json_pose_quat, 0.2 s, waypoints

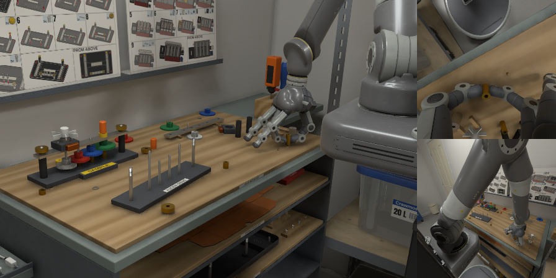R 400 -225 904, 4 6 -100, 57 82 7, 11, tips 0 -20 158, 30 119 162, 0 14 160, -30 119 162. Base. Camera -183 1071 1375, 53 -79 -32, -82 -57 4
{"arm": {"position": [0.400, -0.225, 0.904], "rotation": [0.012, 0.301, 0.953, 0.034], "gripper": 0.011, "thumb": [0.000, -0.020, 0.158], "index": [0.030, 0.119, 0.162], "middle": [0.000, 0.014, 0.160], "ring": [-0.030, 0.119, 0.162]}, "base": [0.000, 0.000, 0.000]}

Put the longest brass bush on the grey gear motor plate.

{"arm": {"position": [0.401, -0.223, 0.914], "gripper": 0.000, "thumb": [0.000, -0.018, 0.157], "index": [0.030, 0.114, 0.165], "middle": [0.000, 0.012, 0.159], "ring": [-0.030, 0.114, 0.165]}}
